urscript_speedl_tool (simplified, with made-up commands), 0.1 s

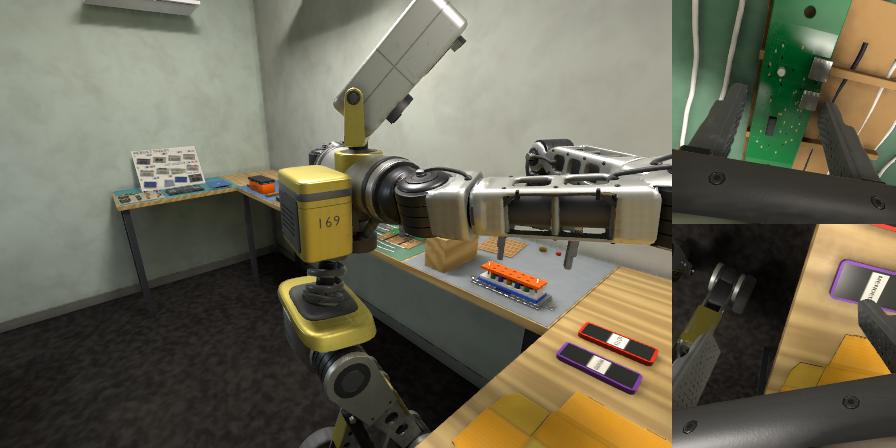R 398 307 621, 0 100 -1, 90 0 -43, 110. L 268 477 1228, 0 100 0, -77 0 -64, 57. Base. Camera 498, -1 33 94, 100 4 0

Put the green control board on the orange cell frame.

right: speedl(in_tool([0.000, 0.000, 0.000, 0.00, 0.00, 0.00]), a=5)
right: rq_move(0)
left: speedl(in_tool([0.000, 0.005, -0.003, 0.00, 0.00, 0.00]), a=5)
left: rq_move(139)
set_base([0.000, 0.000, 0.00])
